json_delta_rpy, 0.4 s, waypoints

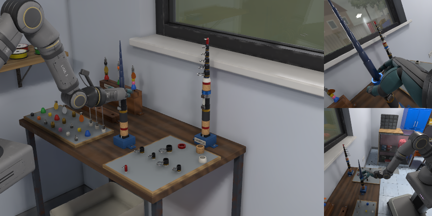R 601 -133 198, 92 26 -30, 27 -96 0, 27, tips 13 12 104, 13 65 105, 5 38 59. Base. Camera -677 -905 748, 83 41 -38, 43 -90 -2

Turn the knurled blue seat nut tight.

{"arm": {"position": {"x": -0.8, "y": -0.5, "z": 0.8}, "grip": 0.32, "thumb": {"thumb_x": -0.4, "thumb_y": 0.1, "thumb_z": 0.8}, "index": {"index_x": -0.3, "index_y": 0.0, "index_z": 0.2}, "middle": {"middle_x": 0.0, "middle_y": -1.1, "middle_z": 5.6}}, "base": {"forward": -0.1, "left": 0.1, "turn_left": 0.0}}
